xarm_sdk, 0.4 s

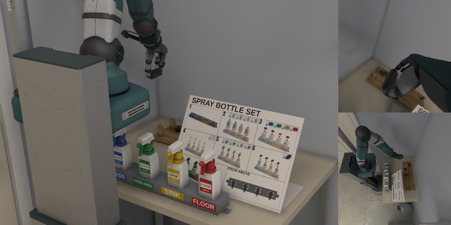R 478 151 334, 0 22 -98, 100 0 0, 37, tips 15 12 124, 16 84 125, 6 45 63. Base. Camera -919 -944 889, 74 55 -38, 58 -81 -4
arm.set_servo_cartesian([478.1, 151.3, 334.1, 179.8, -12.7, 90.3])
arm.set_gripper_position(325)
arm.move_thumb(15.3, 12.5, 124.2)
arm.move_index(15.5, 83.6, 125.5)
arm.move_middle(6.1, 44.7, 63.3)
base.move(0.0, 0.0, 0.0)

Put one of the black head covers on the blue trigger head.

arm.set_servo_cartesian([469.9, 149.7, 347.2, 180.3, -12.8, 90.3])
arm.set_gripper_position(188)
arm.move_thumb(16.4, 31.0, 121.6)
arm.move_index(16.0, 65.3, 123.4)
arm.move_middle(6.1, 44.2, 64.0)
base.move(0.2, 0.0, 0.0)
